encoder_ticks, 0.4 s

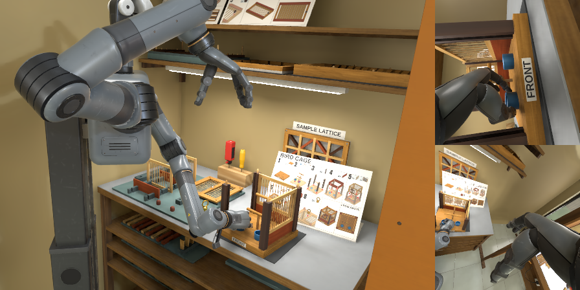R joints 99 138 -52 139 -58 82 -149, 299 -242 1441, 0 0 -100, 100 0 0, 96, tips 17 -13 122, 29 106 123, 6 107 125, -18 107 121. L joints 31 16 -91 67 -25 -95 71, 490 106 883, 25 80 -55, -97 18 -19, 19, tips 15 -22 123, 26 -69 124, 6 -45 63, -14 -43 57. Torso joints 856. Camera 94 -1092 1588, 22 93 -29, 98 -21 6
3171,3623,1457,3625,1384,2979,353,96,17,-13,122,29,106,123,6,107,125,-18,107,121,2406,2225,1012,2809,1766,963,2855,19,15,-22,123,26,-69,124,6,-45,63,-14,-43,57,856

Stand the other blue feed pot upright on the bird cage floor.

3172,3624,1457,3624,1385,2980,352,96,17,-13,122,29,106,124,6,107,125,-18,107,121,2406,2239,1018,2837,1764,955,2843,4,23,-55,111,23,-39,111,6,-45,63,-13,-43,56,856
